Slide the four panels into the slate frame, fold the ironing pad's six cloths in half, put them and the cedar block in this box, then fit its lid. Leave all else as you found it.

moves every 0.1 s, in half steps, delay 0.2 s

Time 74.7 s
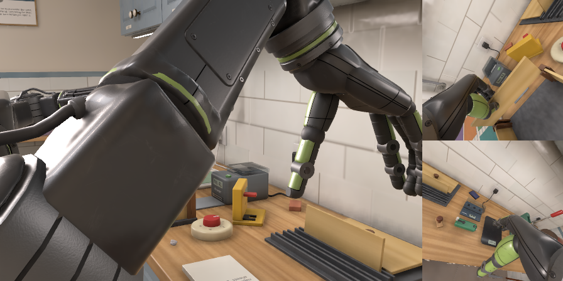C510 R535527349500600500598500521096t515488623i521606624m504606625r487607622l472604602e478522290 L471560543498595530405507471000t515461624i521446626m504447625r487449621l473448608e373526531

L498500498
hold
hold
hold
hold
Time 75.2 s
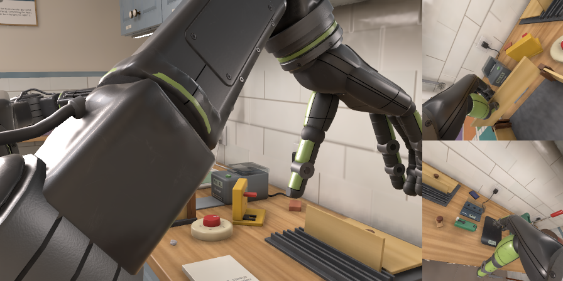C510 R535527349500600500598500521096t515488623i521606624m504606625r487607622l472604602e478522290 L471561543498595530405507471000t515461624i521446626m504447625r487449621l473448608e373526531

L500498498
hold
L501498496
L499500496498500498500
L498500498
L498502500498500498500
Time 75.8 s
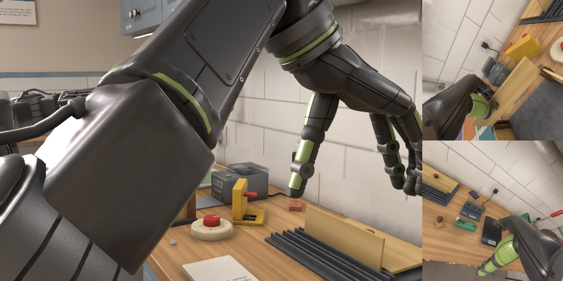C510 R535527349500600500598500521096t515488623i521606624m504606625r487607622l472604602e478522290 L471561543498595530405507471000t515461624i521446626m504447625r487449621l473448608e373526531

L498502500498500498500
L498502500498500498500
L498502500498500498500
L498504500498500498500
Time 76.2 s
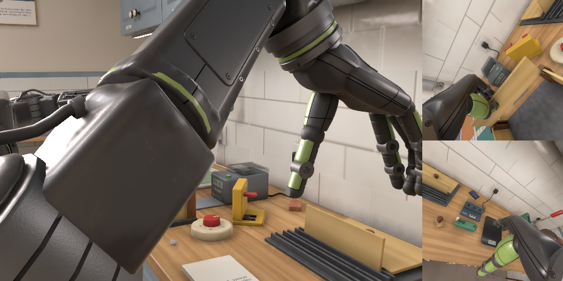C510 R535527349500600500598500521096t515488623i521606624m504606625r487607622l472604602e478522290 L471562543499596528405508470000t515461624i521446626m504447625r487449621l473448608e372527531

L498504500498500498500
L498504498498500498500
L498504498498500498500
L496502501
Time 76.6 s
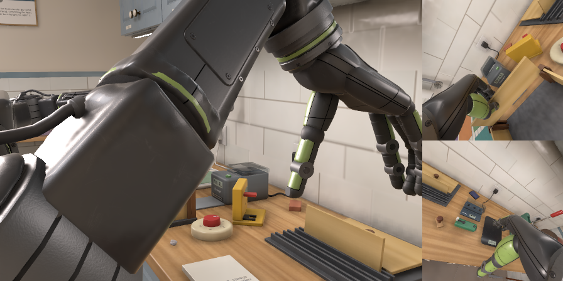C510 R535527349500600500598500521096t515488623i521606624m504606625r487607622l472604602e478522290 L471563543500596527405508470000t515461624i521446626m504447625r487449621l473448608e372527531

L498502498498500500500
L498500498
hold
hold
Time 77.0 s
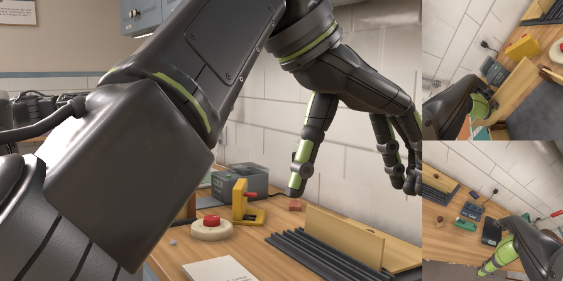C510 R535527349500600500598500521096t515488623i521606624m504606625r487607622l472604602e478522290 L471564543500597525405508470000t515461624i521446626m504447625r487449621l473448608e371527531

L498500498
L498504500t503470485i498525487r501503499
L498508500
L498508500
L498508500
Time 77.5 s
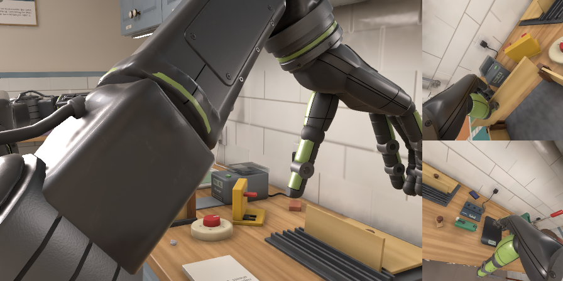C510 R535527349500600500598500521096t515488623i521606624m504606625r487607622l472604602e478522290 L471566544500597525405508470000t515461624i520446626m504447625r487449621l473448608e371527531

L498508498
L498508498
L498508500
L498510500
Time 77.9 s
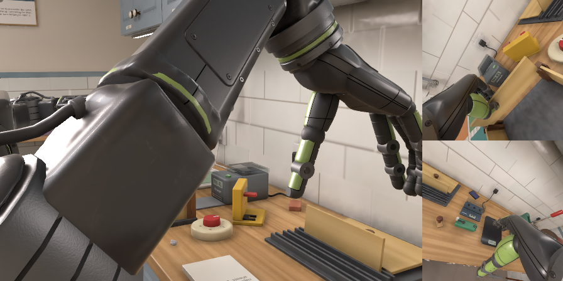C510 R535527349500600500598500521096t515488623i521606624m504606625r487607622l472604602e478522290 L471568544500597525405508470000t515461624i520446626m504447625r488449621l473448608e371528531

L498510498
L498508498
L498508500
L498508500
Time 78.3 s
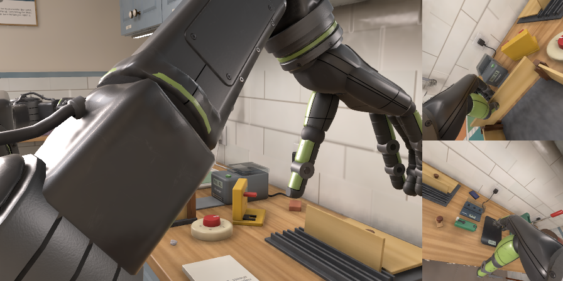C510 R535527349500600500598500521096t515488623i521606624m504606625r487607622l472604602e478522290 L471570544500597525405508470000t515461624i520446626m504447625r488449621l473448608e371529531

L498508498
L498508498
L498508498
L498508500
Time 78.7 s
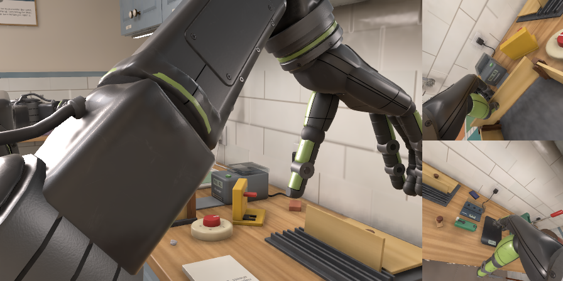C510 R535527349500600500598500521096t515488623i521606624m504606625r487607622l472604602e478522290 L471573544500597525405508470000t515461624i520446626m504447625r488449621l473448608e371529531

L498508500
L498508498
L498508498
L498508498
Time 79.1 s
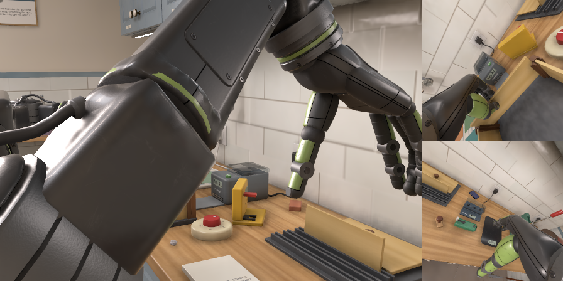C510 R535527349500600500598500521096t515488623i521606624m504606625r487607622l472604602e478522290 L471575544500597525405508470000t515461624i520446626m504447625r488449621l473448608e371530531

L498508500
L498510500
L498510498
L498508498
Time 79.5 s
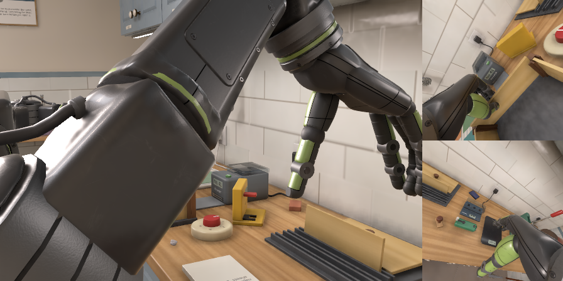C510 R535527349500600500598500521096t515488623i521606624m504606625r487607622l472604602e478522290 L471578544500597525405508470000t515461624i520446626m504447625r488449621l473448608e371530531

L498508498
L498508498
L498508500
L498506500
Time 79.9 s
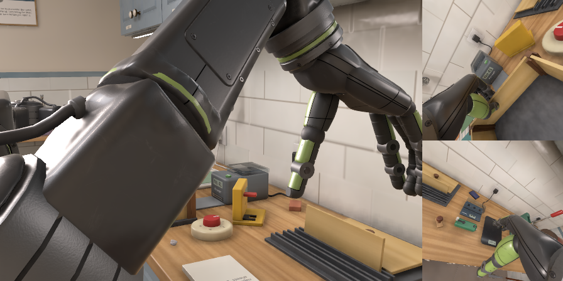C510 R535527349500600500598500521096t515488623i521606624m504606625r487607622l472604602e478522290 L470580544500597525405508470000t515461624i520446626m504447625r488449621l473448608e371531531

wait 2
Lt501484494i499513495m500503499r500502499
Lt501500500i500501500m500501500r500501500
Lt500502500i500498500m500498500r500498500l500498500
Lt500503500i500496500m500496500r500495500l500495500
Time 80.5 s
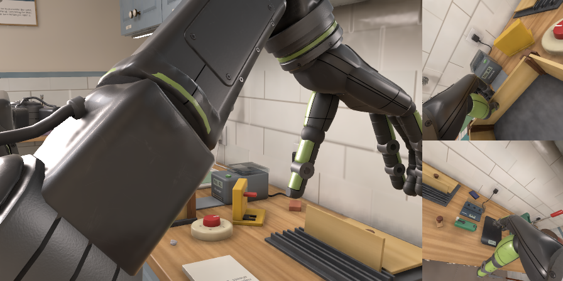C510 R535527349500600500598500521096t515488623i521606624m504606625r487607622l472604602e478522290 L471581544500597525405508470002t515463624i520445626m504447626r487449622l473448608e371531531

Lt500509499i500486500m500488499r500488500l499491500
Lt500512500i501487499m500488500r501491499l499488501
Lt500507500i501493499r500490500l500490501
Lt500501500i501499499m500497500l501493500
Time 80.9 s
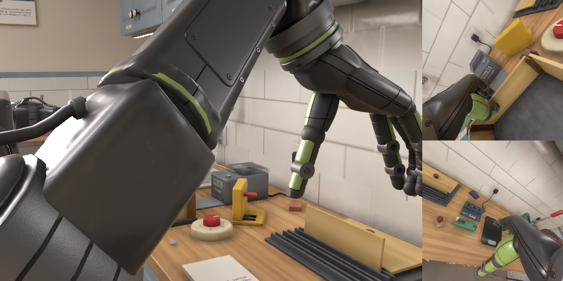C510 R535527349500600500598500521096t515488623i521606624m504606625r487607622l472604602e478522290 L470581544500597525405508470017t515469624i520436626m504439625r487440621l472441608e371531531

Lt500499500i500501500
Li500501500l500498500
hold
hold
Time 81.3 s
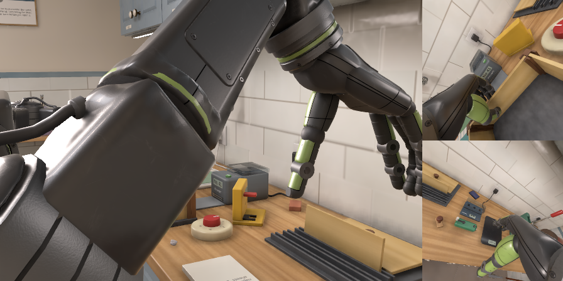C510 R535527349500600500598500521096t515488623i521606624m504606625r487607622l472604602e478522290 L470581544500597525405508470025t515473624i521433625m504433625r487433621l472431609e371531531

L498486498e500488502
L498472498
L500454500
L501442496
L515436479498500498500
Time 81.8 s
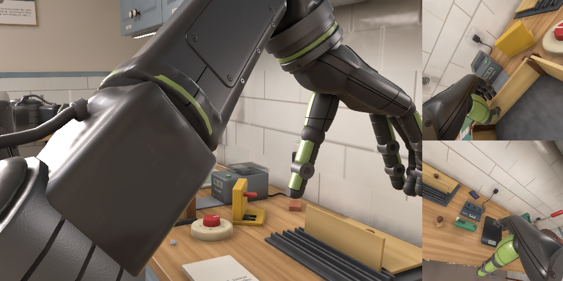C510 R535527349500600500598500521096t515488623i521606624m504606625r487607622l472604602e478522290 L470577544500597525405508470025t515473624i521433625m504433625r487433621l472431609e371529531

L531440463495498497500
L545446450495496497500
L552452443495496497500
L558468442495498497500
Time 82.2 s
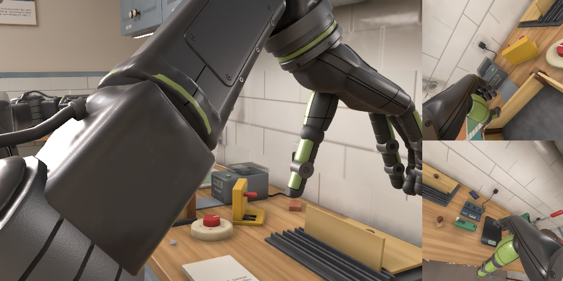C510 R534527349500600500598500521096t515488623i521606624m504606625r487607622l472604602e478522290 L477563537501597523405509469025t515473624i521433625m504433625r487433621l472431609e378526532

L564484443495498497500
L566492443493496497500
L568496445493496495500
L570498444495496495500e578494483
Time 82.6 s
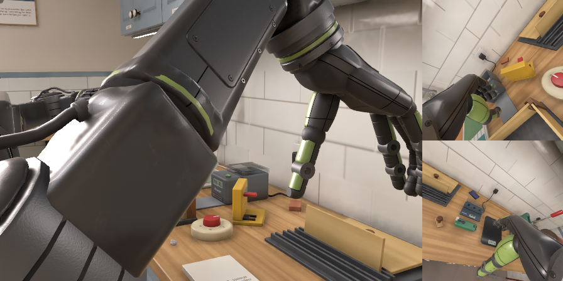C510 R535527349500600500598500521096t515488623i521606624m504606625r487607622l472604602e478522290 L489559525503598520406509467025t515473624i521433625m504433625r487433621l472431609e394525531

L570498444495498497500e578494480
L568496445493498497500e579494473
L568498445493496495500
L568496445495496495500
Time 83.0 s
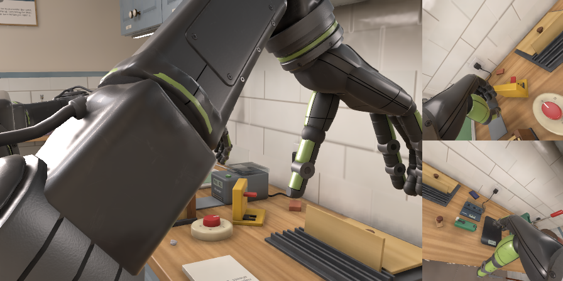C510 R535527349500600500598500521096t515488623i521606624m504606625r487607622l472604602e478522290 L505558513505599515407510464025t515473624i521433625m504433625r487433621l472431609e411524526

L568494445495498495500
L570498444493498497500
L568498445493496495500
L568496445495496495500e568494447
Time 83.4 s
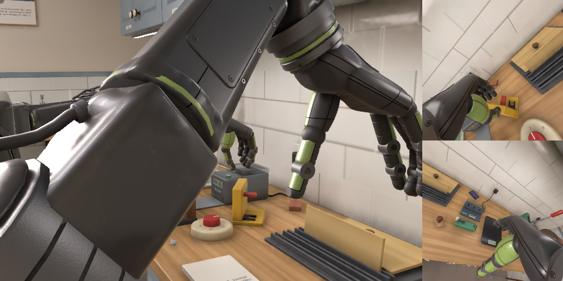C510 R535527349500600500598500521096t515488623i521606624m504606625r487607622l472604602e478522290 L521558500507599511408510461025t515473624i521433625m504433625r487433621l472431609e428525518

L568496447495498495500e564492443
L568494445493498495500
L566498445493496495500
L568496445495496495500
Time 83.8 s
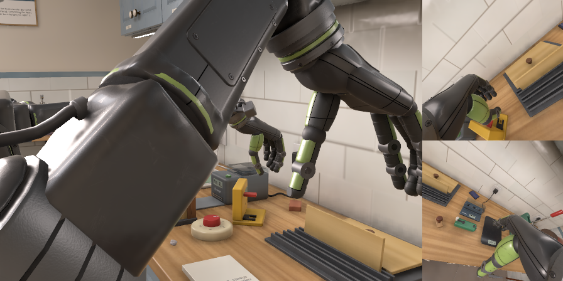C510 R535527349500600500598500521096t515488623i521606624m504606625r487607622l472604602e478522290 L537558488509599506410511458025t515473624i521433625m504433625r487433621l472431609e442524505

L568500445495498497500
L566504445495498497500
L562512446495498497500
L553522449
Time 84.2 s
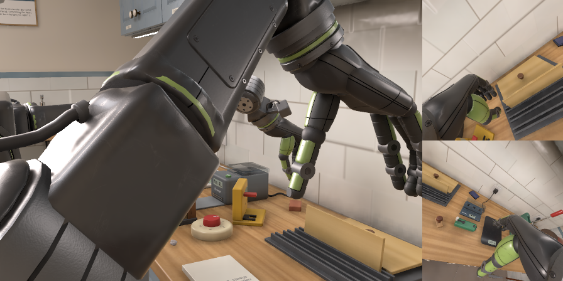C510 R535527349500600500598500521096t515488623i521606624m504606625r487607622l472604602e478522290 L554558473511599501411510455025t515473624i521433625m504433625r487433621l472431609e454524487

L545530454
L533538464
L517546479
L505546493
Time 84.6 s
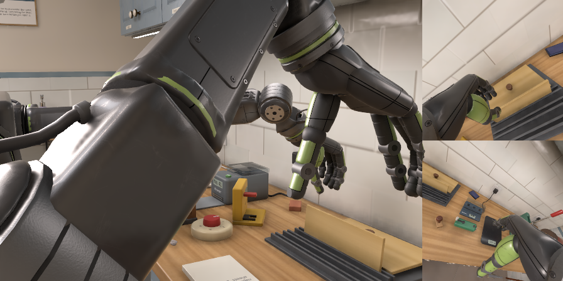C510 R535527349500600500598500521096t515488623i521606624m504606625r487607622l472604602e478522290 L565565463511599500411510455025t515473624i521433625m504433625r487433621l472431609e461525465

L500536500
L496520503
L494508499
hold
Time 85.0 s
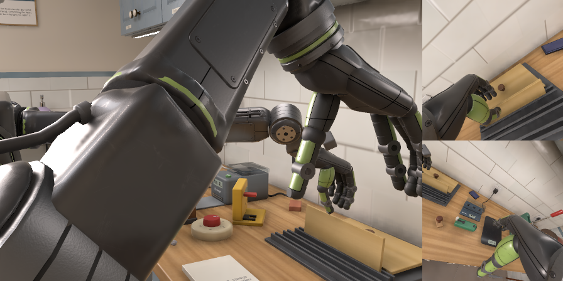C510 R535527349500600500598500521096t515488623i521606624m504606625r487607622l472604602e478522290 L567573462512599500411511455025t515473624i521433625m504433625r487433621l472431609e462529459

hold
hold
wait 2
L492498503
L492502503
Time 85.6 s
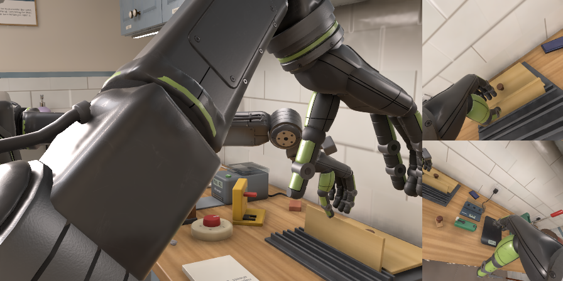C510 R535527349500600500598500521096t515488623i521606624m504606625r487607622l472604602e478522290 L567574462512599501411511455025t515473624i521433625m504433625r487433621l472431609e462529459

L494506501
L494506501
L492508499
L492508503
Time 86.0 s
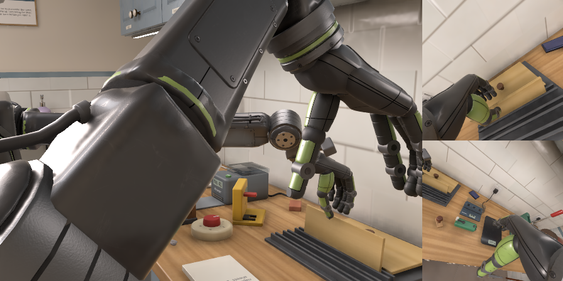C510 R535527349500600500598500521096t515488623i521606624m504606625r487607622l472604602e478522290 L567575462512599500411511455025t515473624i521433625m504433625r487433621l472431609e462530459

L492510503
L494510501
L494510501
L494508499500500498500
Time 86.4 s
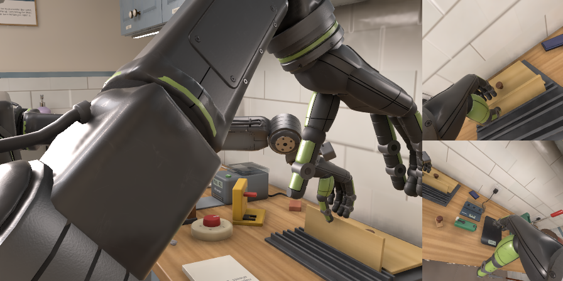C510 R535527349500600500598500521096t515488623i521606624m504606625r487607622l472604602e478522290 L566578462512599501411511455025t515473624i521433625m504433625r487433621l472431609e462531460

L492508501
L492508503
L492506503
L494506501
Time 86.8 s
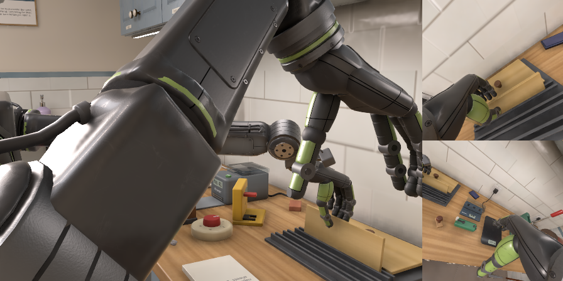C510 R535527349500600500598500521096t515488623i521606624m504606625r487607622l472604602e478522290 L566580462512599501411511455025t515473624i521433625m504433625r487433621l472431609e461533461

L494504501
hold
hold
hold
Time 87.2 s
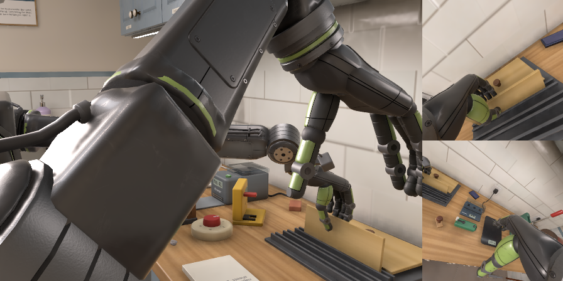C510 R535527349500600500598500521096t515488623i521606624m504606625r487607622l472604602e478522290 L566582462512599501411511455025t515473624i521433625m504433625r487433621l472431609e461534461

hold
L494498501i500501500m500501500r500501500l500501500
Lt500496500i500505500m500505500r500505500l500505500
hold
Lt500496500i500505500m500505500r500505500l500505500
Lt500497500i500505500m500505500r500505500l500505500
Lt500497500i500505500m500505500r500505500l500505500
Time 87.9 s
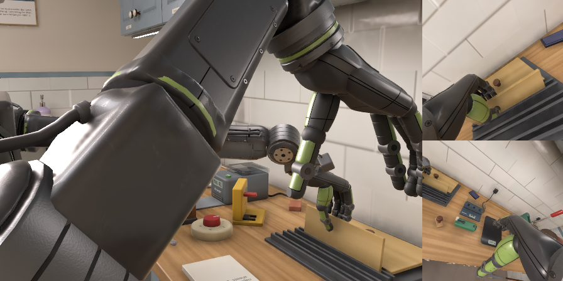C510 R535527349500600500598500521096t515488623i521606624m504606625r487607622l472604602e478522290 L566582462513599501411511455017t515470624i521438625m504438625r487438621l472436609e461534461

Lt500497500i500505500m500505500r500505500l500505500
Lt500497500i500505500m500505500r500505500l501505500
Lt500497500i500505500m500505500r500505500l501505500
Lt499496500i500505500m500505500r500504500l500504500
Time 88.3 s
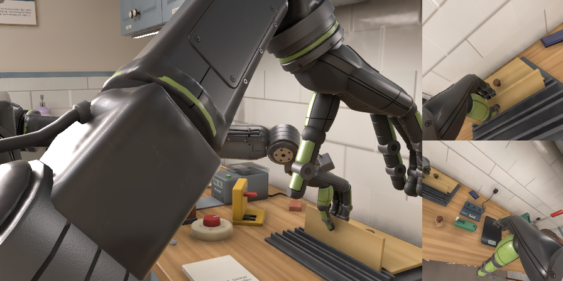C510 R535527349500600500598500521096t515488623i521606624m504606625r487607622l472604602e478522290 L566582462512599500411511455007t516466624i521444626m504444625r487444622l472442609e461534461

Lt500492498i500505498m500502499r500505500l500505500
Lt502476490i499512494m501504497r501503499
Lt505463480i498518490m501508494r501506498l501502499
Lt505461478i498519490m501509495r501506497l501503499
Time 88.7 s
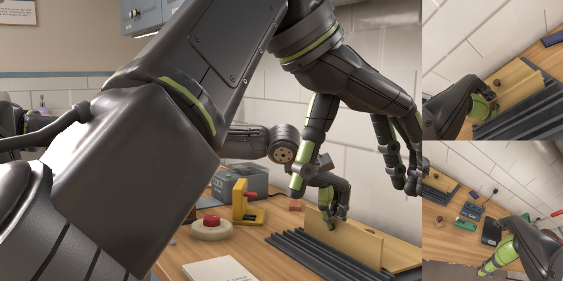C510 R535527349500600500598500521096t515488623i521606624m504606625r487607622l472604602e478522290 L566582462512599501411511455002t515465625i521448625m504448625r487448622l472447610e461534461

Lt505461479i498520490m501510495
Lt505462479r501507497
Lm500510495l502504499
hold
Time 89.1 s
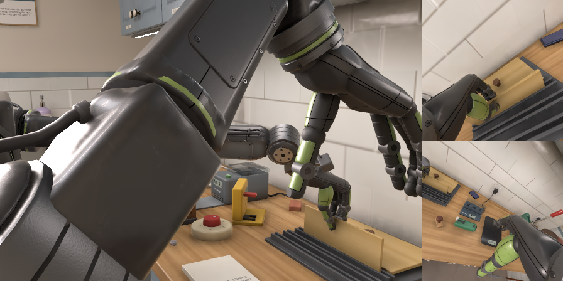C510 R535527349500600500598500521096t515488623i521606624m504606625r487607622l472604602e478522290 L566582462512599500411511456000t515464624i520449625m506449625r487449622l472448610e461534461

hold
L494486503
L494472503
L492454501500496500500
L488444502e497468517
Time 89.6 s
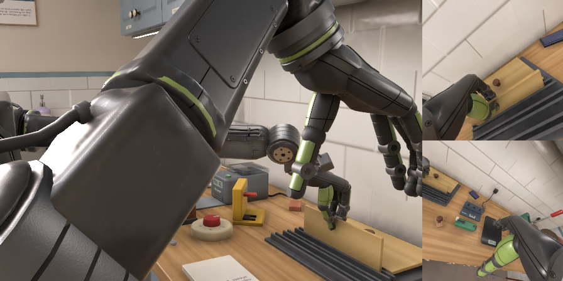C510 R535527349500600500598500521096t515488623i521606624m504606625r487607622l472604602e478522290 L566580462512599500411511456000t515464624i520449625m505449625r487449622l472448610e461533462

L477434506500502498500i499522488l500502499e491466558
L462430514500508500500e481474582
L453424520500510500500e478468580
L451426520500510500500e476464569
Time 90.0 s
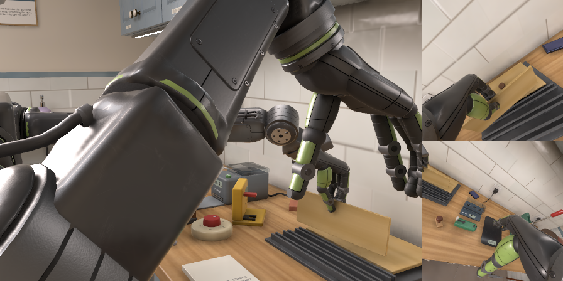C510 R535527349500600500598500521096t515488623i521606624m504606625r487607622l472604602e478522290 L562566464513599501411512457000t517462623i521447625m505449624r487452621l473452608e459526474

L449434520498510500500e470470566
L443446523498508500500
L434466531500506500500
L425486536
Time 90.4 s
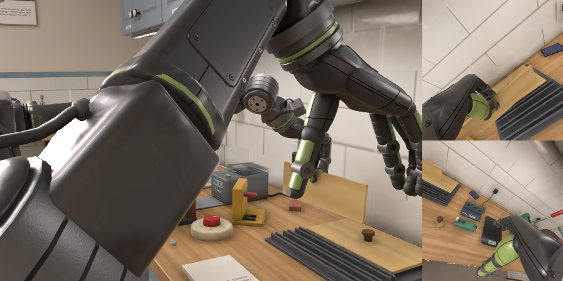C510 R535527349500600500598500521096t515488623i521606624m504606625r487607622l472604602e478522290 L553554468513599500408512462000t517462623i521447625m505449624r487452621l473452608e452520491

L421494541498502502500
L422496543498502502500
L421496541e443500560
L421496539498502500500e440502556
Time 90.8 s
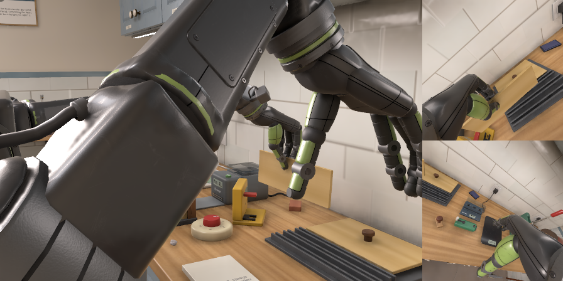C510 R535527349500600500598500521096t515488623i521606624m504606625r487607622l472604602e478522290 L538551476513599500407512464000t517462623i521447625m505449624r487452621l473452608e440521507

L421494539e435504553
L421496541500502502500e435502547
L421498541500502502500
L421496541
